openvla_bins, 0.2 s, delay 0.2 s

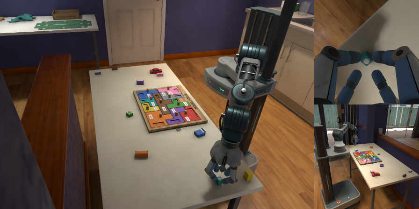R 237 261 836, -2 83 56, -34 -53 77, 35, tips 0 -26 157, 27 0 158, 0 27 157, -27 0 158. Base. Camera 729, 3 -83 -56

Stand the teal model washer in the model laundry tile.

128 131 130 128 128 128 37 128 130 128 125 128 128 128 126 128 131 128 128 128 128 128
